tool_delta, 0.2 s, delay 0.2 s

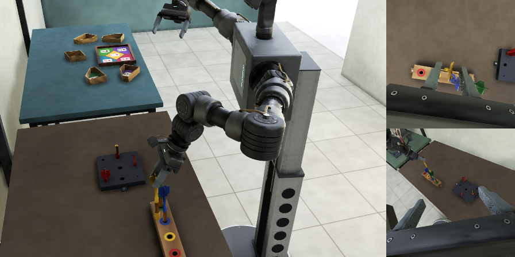R -89 542 1551, -32 61 -73, -91 1 41, 110. L -101 813 972, -47 87 -12, -24 0 97, 36. Base. Camera 1077, 1 54 84, 100 -2 0

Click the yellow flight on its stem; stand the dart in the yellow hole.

R500500500500500500500 L449465520502500495464 B500500500
